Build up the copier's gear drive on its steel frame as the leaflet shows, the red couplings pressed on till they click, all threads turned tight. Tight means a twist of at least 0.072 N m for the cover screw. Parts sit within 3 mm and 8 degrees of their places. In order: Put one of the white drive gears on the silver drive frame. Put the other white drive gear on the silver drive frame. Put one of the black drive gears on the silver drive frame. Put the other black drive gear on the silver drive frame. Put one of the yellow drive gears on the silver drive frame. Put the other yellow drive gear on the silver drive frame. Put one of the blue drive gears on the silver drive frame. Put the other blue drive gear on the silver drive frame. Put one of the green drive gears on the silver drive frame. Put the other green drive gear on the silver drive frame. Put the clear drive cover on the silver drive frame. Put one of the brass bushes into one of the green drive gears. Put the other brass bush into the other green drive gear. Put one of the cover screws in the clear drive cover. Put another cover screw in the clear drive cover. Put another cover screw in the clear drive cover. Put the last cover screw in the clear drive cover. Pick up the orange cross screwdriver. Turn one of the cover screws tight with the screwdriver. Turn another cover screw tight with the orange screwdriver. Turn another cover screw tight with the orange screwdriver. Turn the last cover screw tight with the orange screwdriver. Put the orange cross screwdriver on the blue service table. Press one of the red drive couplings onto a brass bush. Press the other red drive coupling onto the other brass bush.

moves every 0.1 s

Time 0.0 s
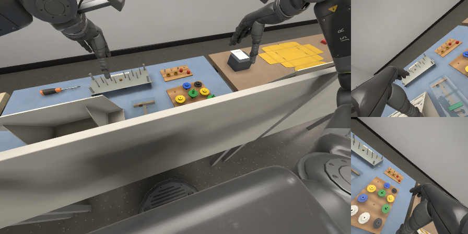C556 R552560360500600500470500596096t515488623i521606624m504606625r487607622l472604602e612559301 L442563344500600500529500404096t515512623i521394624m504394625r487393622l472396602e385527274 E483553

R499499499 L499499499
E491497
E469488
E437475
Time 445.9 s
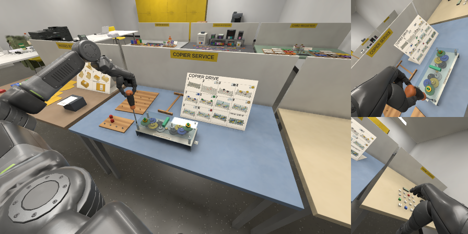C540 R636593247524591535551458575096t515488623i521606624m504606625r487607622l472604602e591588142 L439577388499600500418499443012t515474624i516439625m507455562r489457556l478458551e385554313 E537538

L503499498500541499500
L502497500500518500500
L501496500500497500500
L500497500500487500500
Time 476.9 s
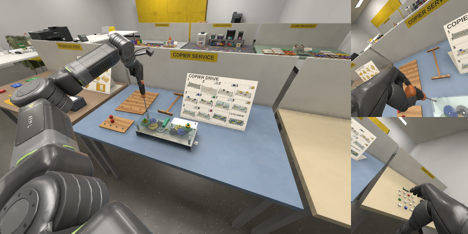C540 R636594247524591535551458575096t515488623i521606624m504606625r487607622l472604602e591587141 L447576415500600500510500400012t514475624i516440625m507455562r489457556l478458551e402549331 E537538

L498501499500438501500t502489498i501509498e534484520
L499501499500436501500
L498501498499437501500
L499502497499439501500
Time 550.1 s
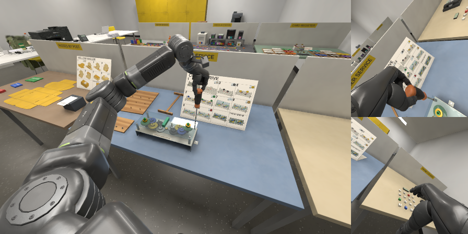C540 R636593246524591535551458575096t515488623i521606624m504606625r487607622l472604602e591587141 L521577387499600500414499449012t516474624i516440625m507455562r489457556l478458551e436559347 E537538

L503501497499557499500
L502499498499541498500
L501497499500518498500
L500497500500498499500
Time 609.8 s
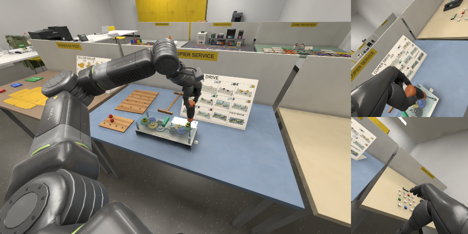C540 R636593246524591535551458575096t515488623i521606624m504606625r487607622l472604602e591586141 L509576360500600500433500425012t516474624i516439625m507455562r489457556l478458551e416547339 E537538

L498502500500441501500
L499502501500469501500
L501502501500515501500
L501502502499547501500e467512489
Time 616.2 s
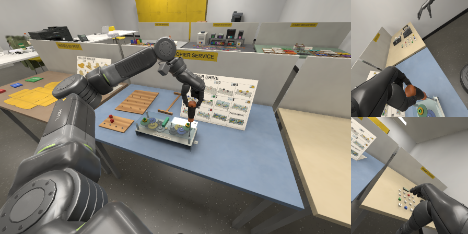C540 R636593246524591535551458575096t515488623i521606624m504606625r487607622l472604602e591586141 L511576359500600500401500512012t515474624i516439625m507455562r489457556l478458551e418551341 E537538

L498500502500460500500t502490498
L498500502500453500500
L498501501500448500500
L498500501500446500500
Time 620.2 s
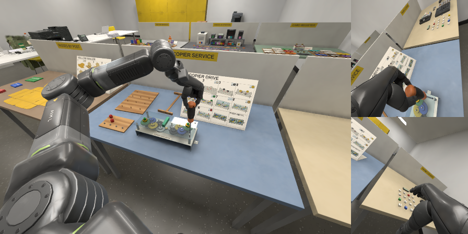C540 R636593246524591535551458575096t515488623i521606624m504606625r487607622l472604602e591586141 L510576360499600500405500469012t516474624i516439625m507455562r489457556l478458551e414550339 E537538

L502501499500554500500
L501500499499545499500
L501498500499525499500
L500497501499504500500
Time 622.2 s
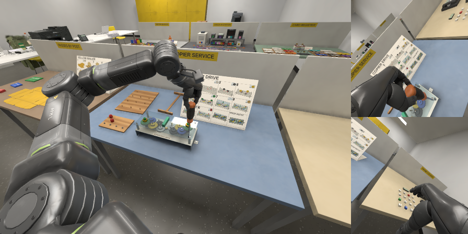C540 R636593246524591535551457575096t515488623i521606624m504606625r487607622l472604602e591586141 L510577360499600500419499441012t515474624i516439625m507455562r489457556l478458551e415548339 E537538

L503499500500554499500
L503500499500553499500
L502499499499553499500e520503510
L502498499500540499500
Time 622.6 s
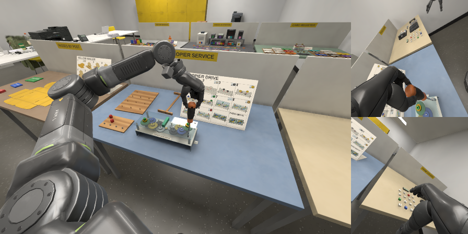C540 R636593246524591535551458575096t515488623i521606624m504606625r487607622l472604602e591586141 L511577359499600500401499512012t515474624i516439625m507455562r489457556l478458551e418551341 E537538

L501496500500518499500
L500496500500498500500
L499497500500488500500
L498499501500478500500
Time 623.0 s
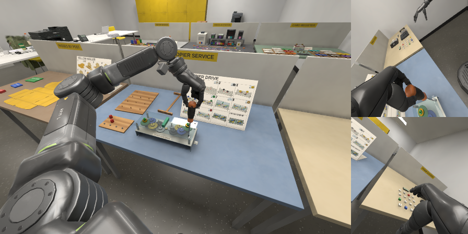C540 R636593246524591535551458575096t515488623i521606624m504606625r487607622l472604602e590586141 L511576359500600500402500520012t515474624i516439625m507455562r489457556l478458551e419550341 E537538

L498500502500469500500
L498500502500459500500
L498500501500452500500
L499500501500449500500e497491497
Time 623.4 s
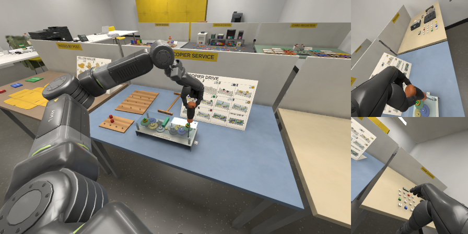C540 R636593246524591535551458575096t515488623i521606624m504606625r487607622l472604602e591586141 L510577360500600500405500468012t515474624i516439625m507455562r489457556l478458551e414550338 E537538

L498500501500446500500
L499500500500445500500
L499500500500442500500e531482511
L499501500500445500500
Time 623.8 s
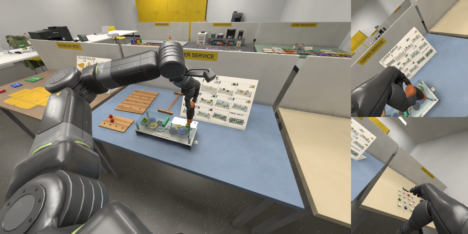C540 R636593246524591535551458575096t515488623i521606624m504606625r487607622l472604602e591586141 L509577360500600499455499411012t515474624i516439625m507455562r489457556l478458551e420544341 E537538

L500500501500482500500
L501500501500527501500
L500500502500552501500
L499500501500556500500
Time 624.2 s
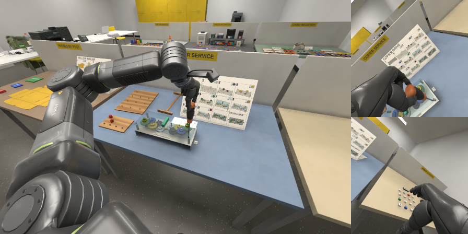C540 R636593246524591535551458575096t515488623i521606624m504606625r487607622l472604602e590586141 L509577360499600500443499418012t515474624i516439625m507455562r489457556l478458551e418545340 E537538

L501499501500556499500
L503499500499555499500e493507496
L503500500499553499500
L503499499500553499500
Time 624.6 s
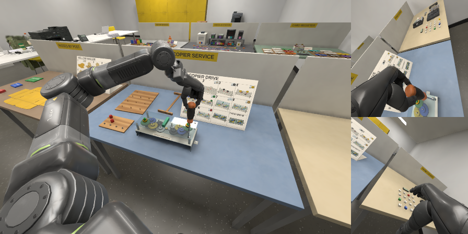C540 R636593246524591535551457575096t515488623i521606624m504606625r487607622l472604602e591586141 L510577360499600500402499480012t515474624i516439625m507455562r489457556l478458551e414549339 E537538

L502499499500552499500e524510512
L502499499500535499500
L501500500500516499500
hold
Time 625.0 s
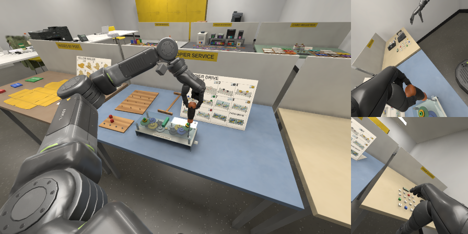C540 R636593246524591535551458575096t515488623i521606624m504606625r487607622l472604602e590586140 L511577359500600500405500530012t515474624i516439625m507455562r489457556l478458551e421552342 E537538

hold
hold
hold
L500500500
hold
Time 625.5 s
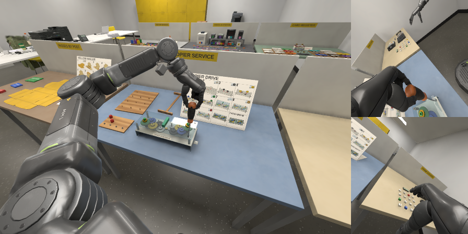C540 R636593246524591535551458575096t515488623i521606624m504606625r487607622l472604602e591586141 L511577359500600500405500530012t515474624i516439625m507455562r489457556l478458551e421552342 E537538

L499500500
hold
hold
Lt501491499i501511497
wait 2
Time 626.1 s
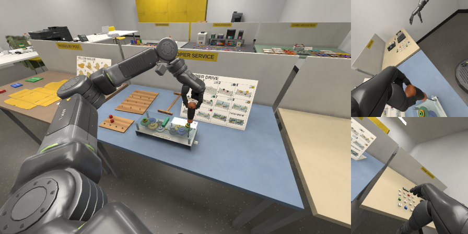C540 R636593246524591535551458575096t515488623i521606624m504606625r487607622l472604602e591586141 L511577359500600500405500530012t515474624i516439625m507455562r489457556l478458551e421552342 E537538

hold
L500499501
L500498501
L500498501500499500500
L500498500500496500500
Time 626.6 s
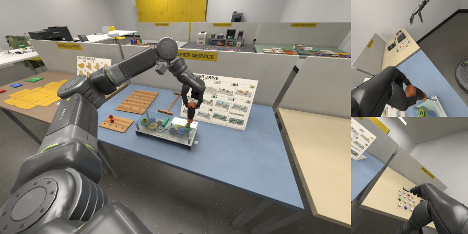C540 R636593246524591535551458575096t515488623i521606624m504606625r487607622l472604602e591586141 L511577359500600500404500529012t515474625i515439625m507455562r489457556l478458551e421552342 E537538

L500498500500493500500
L500498500500492500500
L500499500500492500500
hold
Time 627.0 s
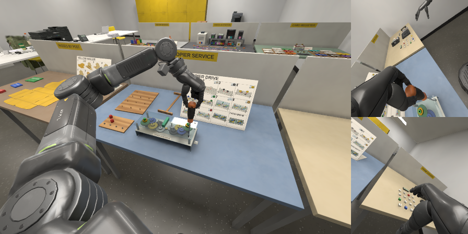C540 R636593246524591535551458575096t515488623i521606624m504606625r487607622l472604602e591586141 L511577359500600500402500519012t515474625i515439625m507455562r489457556l478458551e419551341 E537538

L500499501
hold
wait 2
L500498500
L500496500500499500500
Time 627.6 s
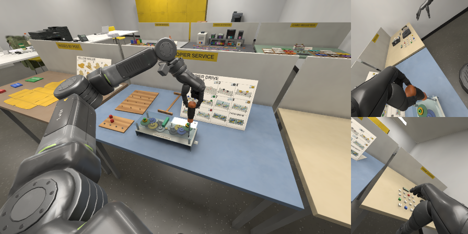C540 R636593246524591535551458575096t515488623i521606624m504606625r487607622l472604602e591586141 L511576359500600500402500519012t515474625i515439625m507455562r489457556l478458551e419551341 E537538

L500494500500498500500
L499493500500496500500
L499493500500492500500
L499493500500488500500
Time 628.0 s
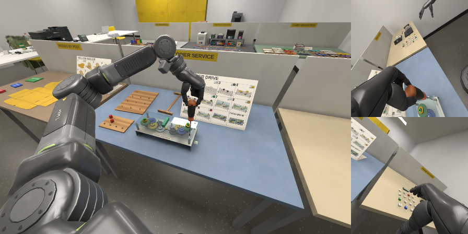C540 R636593246524591535551458575096t515488623i521606624m504606625r487607622l472604602e591586141 L511574359500600500401500512012t515474625i515439625m507455562r489457556l478458551e418551341 E537538

L499495500500484500500
L499497501500482500500
L499498501500481499500
L499499501500481500500
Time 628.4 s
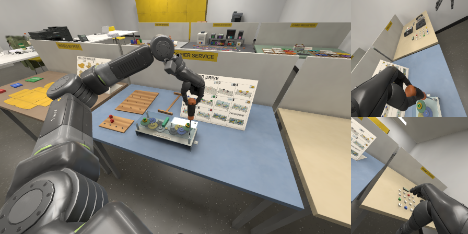C540 R636593246524591535551458575096t515488623i521606624m504606625r487607622l472604602e591586141 L510573360500600500401500488012t515474625i515439625m507455562r489457556l478458551e416550340 E537538

L499500500500480500500
L499499500500480500500
L499499500500480500500
L499499501500480500500
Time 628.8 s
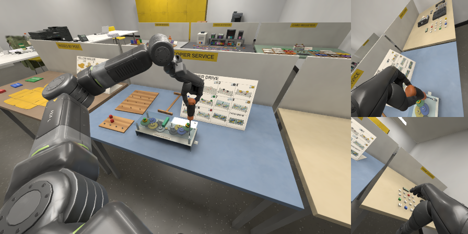C540 R636593246524591535551458575096t515488623i521606624m504606625r487607622l472604602e591586141 L510573360500600500408500461012t515474625i515439625m507455562r489457556l478458551e414549339 E537538

L499499501500480500500e501493499
L499499500500481500500
L500499500500481500500
L500499501500481500500
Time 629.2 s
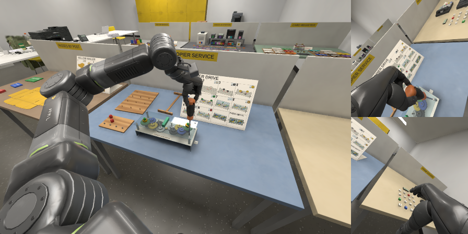C540 R636593246524591535551458575096t515488623i521606624m504606625r487607622l472604602e591586141 L509573360500600500422500437012t515474625i515439625m507455562r489457556l478458551e415547339 E537538

L499499501500480500500
L499499500500480501500
L499499500500480500500
L499499500500480500500
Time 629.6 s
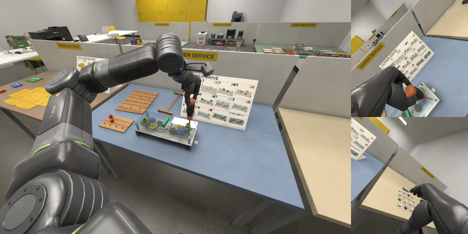C540 R636593246524591535551458575096t515488623i521606624m504606625r487607622l472604602e591586141 L509572360500600501443501418012t515474625i515439625m507455562r489457556l478458551e418545340 E537538

L499499501500480500500
L500499501500481501500
L499499501500481500500e513490503
L499499500500482500500
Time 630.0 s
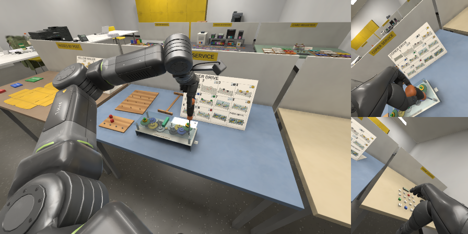C540 R636593246524591535551458575096t515488623i521606624m504606625r487607622l472604602e590586141 L509572360500600500467500406012t515474625i515439625m507455562r489457556l478458551e423542342 E537538

L499499500500485500500
L499499500499488500500
L499499501499491500500
L500499501500493501500
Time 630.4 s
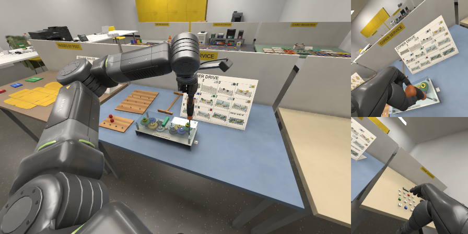C540 R636593246524591535551458575096t515488623i521606624m504606625r487607622l472604602e590586141 L508572360501600500485500401012t515474625i515439625m507455562r489457556l478458551e427540343 E537538

Lt500489498
L500500500500498500500
hold
hold
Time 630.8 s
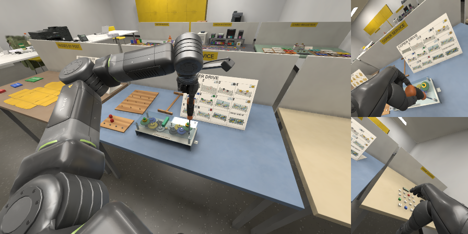C540 R636593246524591535551458575096t515488623i521606624m504606625r487607622l472604602e590586141 L508572360500600500489500401012t515474625i515439625m507455562r489457556l478458551e428540343 E537538

hold
hold
hold
hold
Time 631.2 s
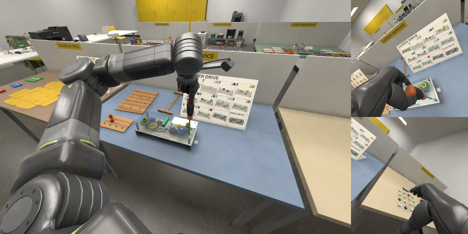C540 R636593246524591535551458575096t515488623i521606624m504606625r487607622l472604602e591586141 L508572360500600500489500401012t515474625i515439625m507455562r489457556l478458551e428540343 E537538

hold
hold
hold
L500500500
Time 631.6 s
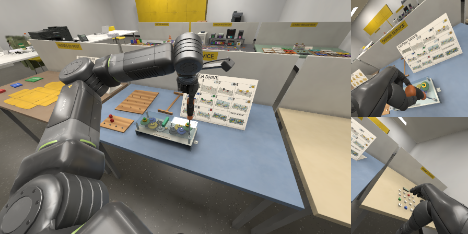C540 R636593246524591535551458575096t515488623i521606624m504606625r487607622l472604602e591586141 L508572360500600500489500401012t515474625i515439625m507455562r489457556l478458551e428540343 E537538

L501502500
L501503500
L501502500
L501501500
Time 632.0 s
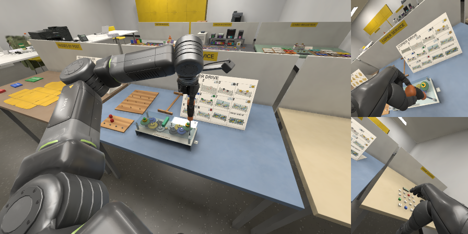C540 R636593246524591535551458575096t515488623i521606624m504606625r487607622l472604602e590586141 L509573360500600500489500401012t515474625i515439625m507455562r489457556l478458551e429540343 E537538

hold
hold
hold
hold
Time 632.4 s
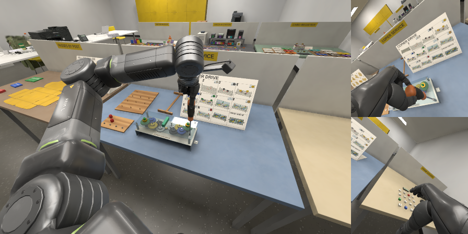C540 R636593246524591535551458575096t515488623i521606624m504606625r487607622l472604602e590586141 L509573359500600500489500401012t515474625i515439625m507455562r489457556l478458551e429540343 E537538

hold
hold
hold
hold
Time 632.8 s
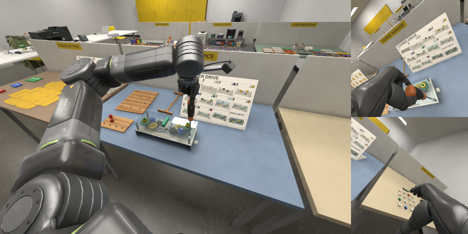C540 R636593246524591535551458575096t515488623i521606624m504606625r487607622l472604602e590586141 L509573359500600500489500401012t515474625i515439625m507455562r489457556l478458551e429540343 E537538

L499501500
L499503500
L500504500
L500503501
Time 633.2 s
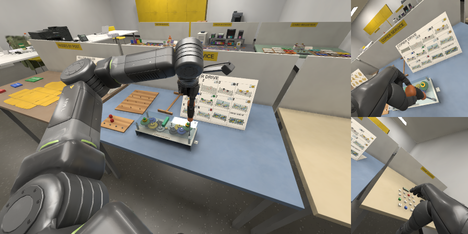C540 R636593246524591535551458575096t515488623i521606624m504606625r487607622l472604602e591586141 L509574359500600500489500401012t515474625i515439625m507455562r489457556l478458551e429541343 E537538

L500502501
L499502500
L499502500
hold
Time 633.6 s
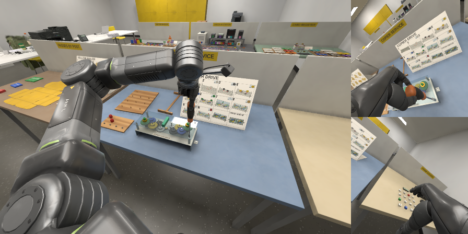C540 R636593246524591535551458575096t515488623i521606624m504606625r487607622l472604602e590586141 L509575359500600500489500401012t515474625i515439625m507455562r489457556l478458551e429541343 E537538

L500501501
L500501500
L500502500
hold
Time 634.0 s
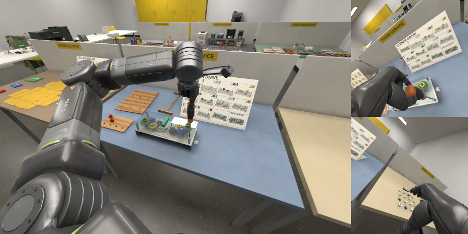C540 R636593246524591535551458575096t515488623i521606624m504606625r487607622l472604602e590586141 L509576359500600500489500401012t515474625i515439625m507455562r489457556l478458551e429542343 E537538

L500502501
L500499501
hold
hold
L499500500
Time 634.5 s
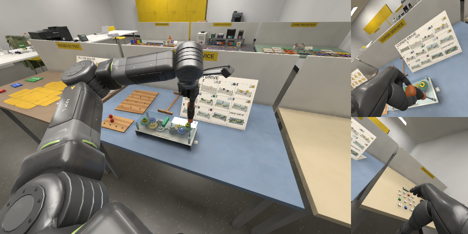C540 R636593246524591535551458575096t515488623i521606624m504606625r487607622l472604602e590586141 L509576359500600500489500401012t515474625i515439625m507455562r489457556l478458551e429542343 E537538

hold
hold
L500501501500510500500
L501502501500523500500
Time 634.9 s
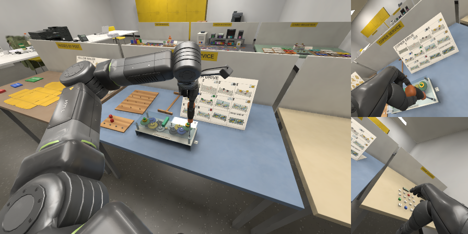C540 R636593246524591535551458575096t515488623i521606624m504606625r487607622l472604602e590586141 L509576359500600500480500402012t515474625i515439625m507455562r489457556l478458551e427542343 E537538

L500502501500537500500
L500502501499548500500t502490497i502510497
L500502501499553500500
L500502501500554499500e477511489
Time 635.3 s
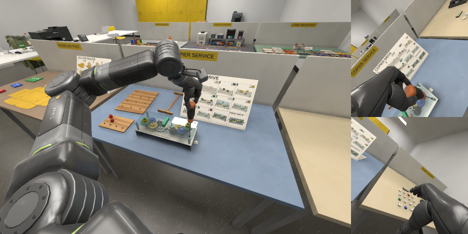C540 R636593246524591535551458575096t515488623i521606624m504606625r487607622l472604602e591586141 L510576359499600500424499435012t516475624i516440625m507455562r489457556l478458551e417548340 E537538

L500501500500554499500
L500501500500553499500
L501501500499553499500
L501501500499553500500
